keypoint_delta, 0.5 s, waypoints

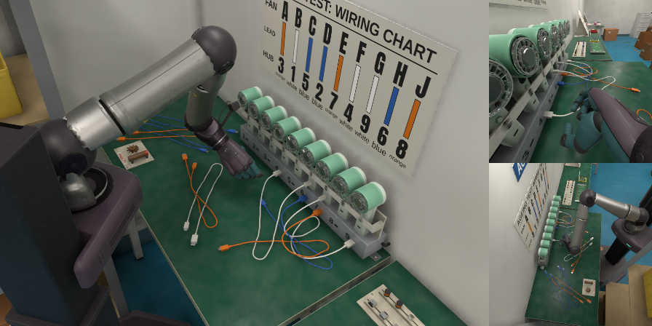R 50 843 939, 57 78 26, 41 0 -91, 13, tips 17 27 106, 18 67 107, 6 43 74, -10 40 66, -21 39 59. Base. Camera 901, 1 66 75, 100 -1 0

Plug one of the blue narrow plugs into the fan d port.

R390473636479530425447530428t500500500i500500500m500500501r500500501l500500501 B500500500
